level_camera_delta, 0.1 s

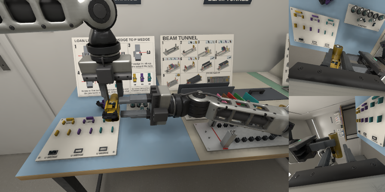R -56 228 254, -100 -3 -9, -3 100 0, 40. L -87 216 275, 0 100 0, 100 0 8, 28. Base. Camera 396, 0 60 80, 100 0 0

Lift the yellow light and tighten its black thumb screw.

R503496488500500500500 L500498499500500500472 B500500500
